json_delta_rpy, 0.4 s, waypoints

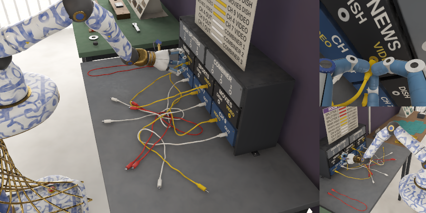R 769 39 956, 96 -1 -28, 13 -86 48, 7, tips 0 -14 133, 6 3 130, -12 8 133. Base. Camera 318 -1071 1628, 23 76 -60, 96 -29 -1

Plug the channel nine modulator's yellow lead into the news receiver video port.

{"arm": {"position": {"x": -10.7, "y": 0.6, "z": -3.2}, "rotation": {"roll": 0.0, "pitch": -0.1, "yaw": 0.0}, "grip": 0.07, "thumb": {"thumb_x": 0.0, "thumb_y": -1.7, "thumb_z": -0.2}, "index": {"index_x": 1.9, "index_y": 1.6, "index_z": 0.2}, "middle": {"middle_x": -1.1, "middle_y": 0.4, "middle_z": -0.2}}, "base": {"forward": 0.1, "left": 0.0, "turn_left": 0.0}}
